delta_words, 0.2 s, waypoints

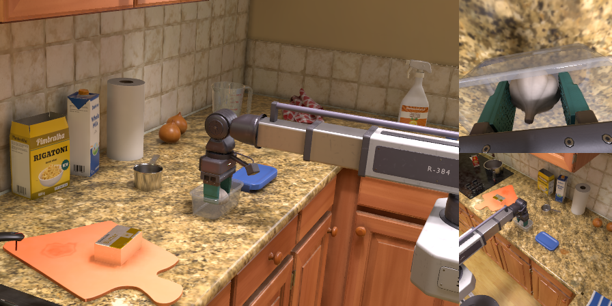R 10 607 1514, 0 100 0, -43 0 -90, 53. Base. Camera 649, 2 31 95, 100 -7 0

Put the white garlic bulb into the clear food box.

R down 18 close 8 B500500500
